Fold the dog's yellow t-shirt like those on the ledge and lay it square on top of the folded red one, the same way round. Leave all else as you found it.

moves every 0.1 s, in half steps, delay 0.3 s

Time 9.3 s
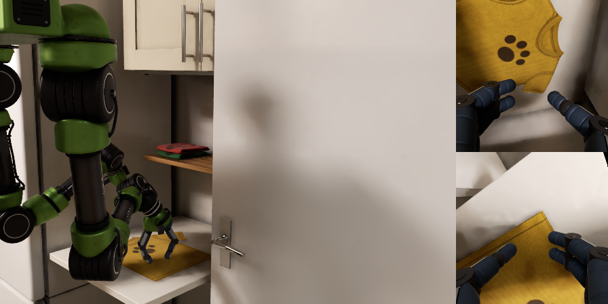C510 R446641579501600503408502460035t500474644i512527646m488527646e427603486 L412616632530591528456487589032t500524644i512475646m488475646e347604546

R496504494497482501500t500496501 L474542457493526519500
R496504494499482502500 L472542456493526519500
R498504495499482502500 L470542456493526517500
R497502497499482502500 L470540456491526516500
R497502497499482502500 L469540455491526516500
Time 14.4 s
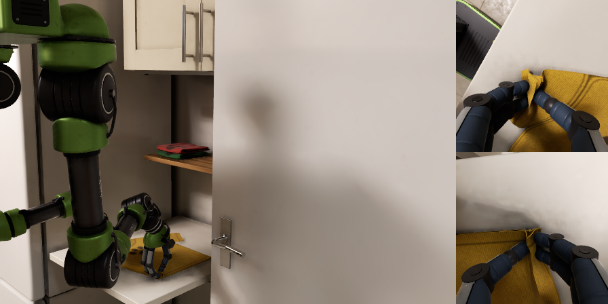C510 R446653579500600500434500425003t500490645i512509647m488509647e427604480 L392653603500600500519500598001t500508646i512489646m488491646e326601526

Rt500499500i500494500m500494500 Li500506499m500506499
Rt500502499i500495499m500495499 Li500507499m500502499
Rt500512495i500491496m500491496 Lt500499499i500507499
Rt500521490i500485492m500485492 Li500504499
Rt500527485i500480489m500480489 Lt500488494i500508496m500509496
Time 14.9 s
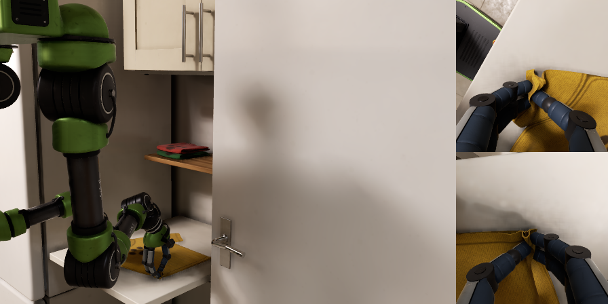C510 R445653579500600500434500425000t500490646i512505648m488505648e427604480 L392653603500600500519500598000t500509647i512493648m488493647e326601526

Lt500479489i500514492m500516492
Lt500474485i500519490m500521490
Lm500519490
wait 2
R500500496 L498498499
R498492495 L499490497
R496486494 L496482494i500519490
R491480490 L491478490
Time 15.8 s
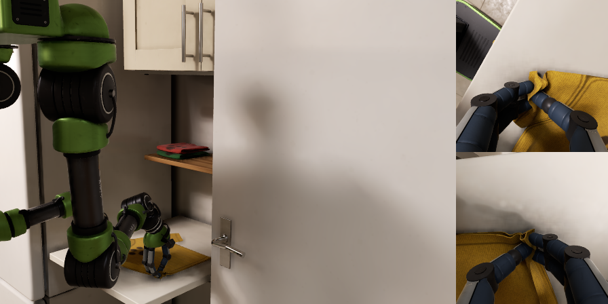C510 R445653579500600500434500425000t500492646i512504647m488505647e427604480 L392653603500600500519500598000t500507645i512494647m488495646e326601526

R482484480 L480480479
R472488467 L472486467
R464496460 L464492460
R465498458 L464494460
R472498469 L473492470
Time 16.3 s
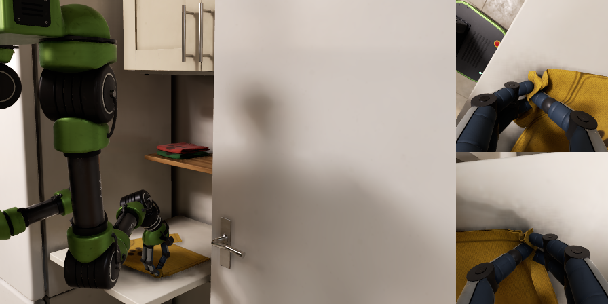C510 R444651577500600500434500425000t500492646i512504647m488505647e427604477 L390650601500600500519500598000t500507645i512494647m488495646e324600523

R484498481 L487490484
L501482498
R499498497 L510474508
L517464516
L520458521
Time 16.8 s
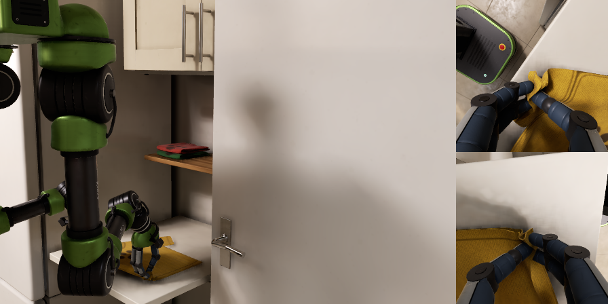C510 R438650570500600500434500425000t500492646i512504647m488505647e426604472 L384648595500600500519500598000t500507645i512494647m488495646e318598519

R500498500 L523456522
L524456525
R500496500 L524460525
R500496500 L524464525
R503494503 L523468524
